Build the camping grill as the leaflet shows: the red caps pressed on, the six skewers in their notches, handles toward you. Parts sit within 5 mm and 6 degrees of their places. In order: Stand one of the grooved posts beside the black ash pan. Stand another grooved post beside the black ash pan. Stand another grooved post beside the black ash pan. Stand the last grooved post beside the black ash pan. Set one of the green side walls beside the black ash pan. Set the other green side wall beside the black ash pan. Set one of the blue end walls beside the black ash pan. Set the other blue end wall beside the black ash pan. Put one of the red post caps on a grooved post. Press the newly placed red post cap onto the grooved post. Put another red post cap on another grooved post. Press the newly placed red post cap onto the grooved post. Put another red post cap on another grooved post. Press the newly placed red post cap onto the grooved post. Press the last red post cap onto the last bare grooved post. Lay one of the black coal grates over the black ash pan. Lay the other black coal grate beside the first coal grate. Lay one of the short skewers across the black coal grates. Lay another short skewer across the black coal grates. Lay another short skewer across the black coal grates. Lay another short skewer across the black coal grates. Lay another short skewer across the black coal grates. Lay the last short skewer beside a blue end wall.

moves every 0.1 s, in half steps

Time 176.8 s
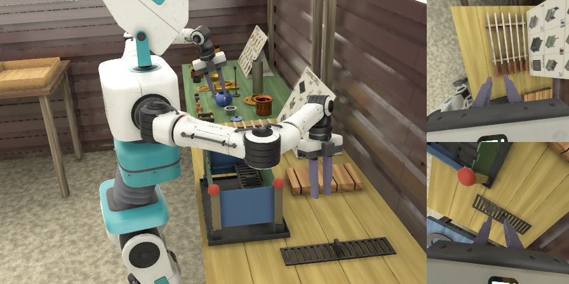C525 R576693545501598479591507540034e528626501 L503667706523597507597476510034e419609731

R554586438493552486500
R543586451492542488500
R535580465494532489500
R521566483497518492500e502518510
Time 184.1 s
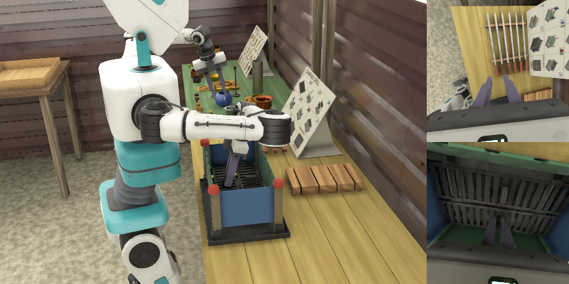C525 R506707600473596498510500401012e538627529 L503667706523597507597476510034e419609731

hold
R500502500500500500514
hold
hold
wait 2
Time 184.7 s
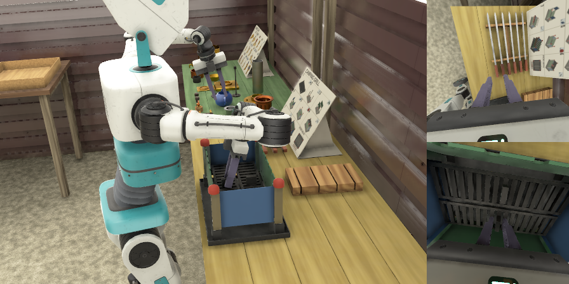C525 R506708600473596498510500401026e538627529 L503667706523597507597476510034e419609731

hold
R498484499 L500500504499500502493
R500454500 L503504512
R503428499 L509526524498500505500
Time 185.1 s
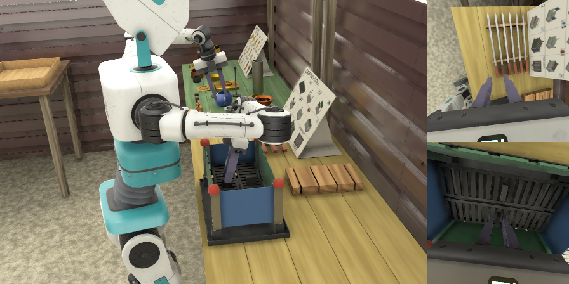C525 R506703600473596498510501401026e538625529 L503667707522597507597477510034e419609732

R501412498 L513562539497500512500
R502406496e496446489 L517588551496500514500
R505408493500500500500 L519600556496500514500e531522505
R521422477501500494508 L518606558496500514500e542524503
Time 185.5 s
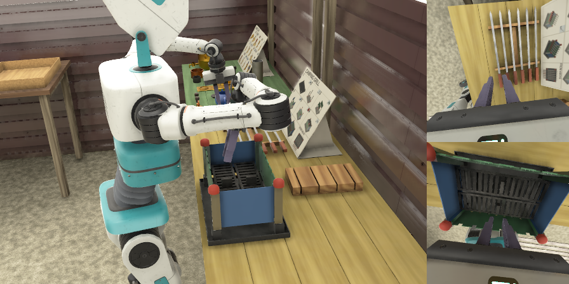C525 R507680598475597499510501401026e537614526 L507688719510599503599489511027e426611732

R545448448501500487500 L520608559496502514500e555520500
R565468424504500482500 L520604555497502512500e561516496
R578478412505502478500 L517598545498500510500e560518494
R581482407504502476500 L511584534499500508500
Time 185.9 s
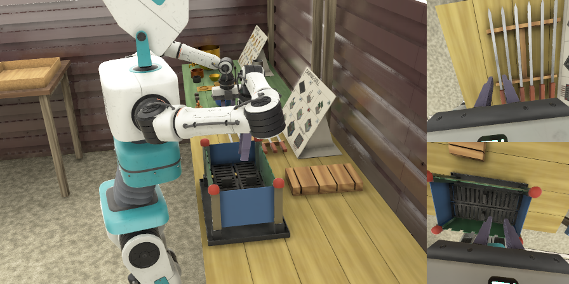C525 R522673581490599502509503400034e530609508 L511711730500600500600500510027e439615731

R582484405502500475500 L505566518
R583484406502500475500 L504542506
R584484404502500475500 L502516501
R583484406502500475500
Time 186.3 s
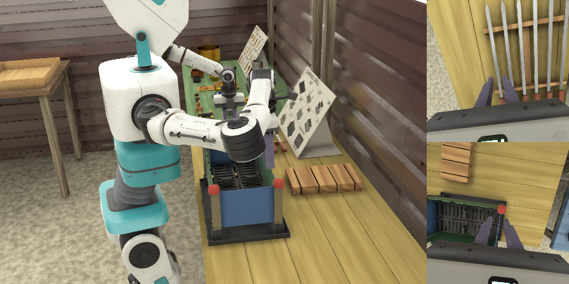C525 R540669560509599505510504401034e516613487 L511718732499600500600501510027e444619731

R580482409504500476500
R567484423503502479500 L500500500
R549490443500502485500
R532494468500500491500
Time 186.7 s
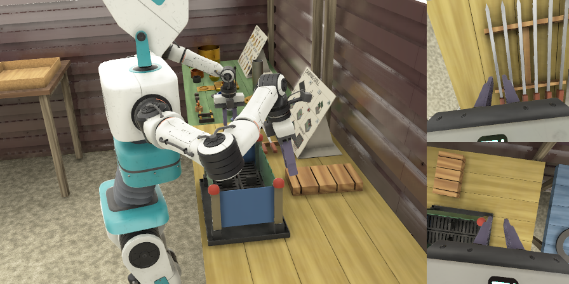C525 R553667544522597507510505401034e504617476 L511718732500600500600500510027e444619731

R514498489500500496500
hold
hold
hold
hold
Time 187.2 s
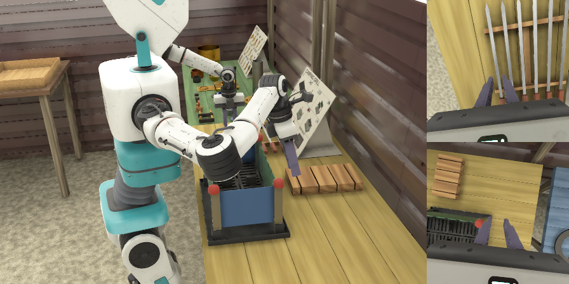C525 R554666544523597507510505401034e503617475 L511718732500600500600500510027e444619731

L502520501500498500500
L502542501e509526500
R500500500 L501548498e509528500
L500540500e506522496
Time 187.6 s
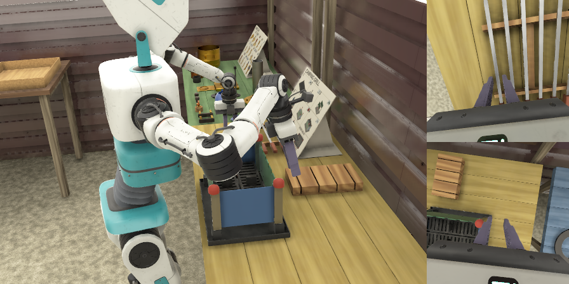C525 R554666544523597507510505401034e503617475 L512727732499600500599501511027e446623730

L500522500e503510499
hold
hold
L500498500500500500473
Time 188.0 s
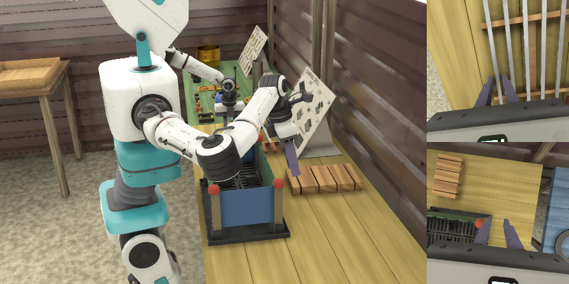C525 R554666544523597507510505401034e503617475 L512728732500600500599500511027e446624730

hold
hold
hold
hold
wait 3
